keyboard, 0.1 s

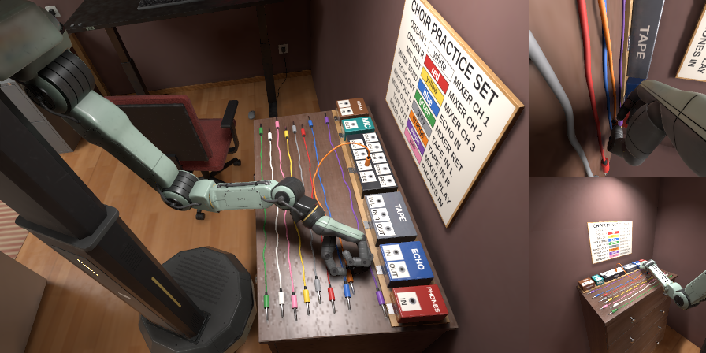R 121 785 319, 9 56 -83, 100 -2 9, 5, tips 22 39 128, 24 73 130, 8 53 89, -13 49 80. Base. Camera 797, -9 76 65, 99 12 0

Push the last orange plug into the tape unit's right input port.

> d1 f1 x1
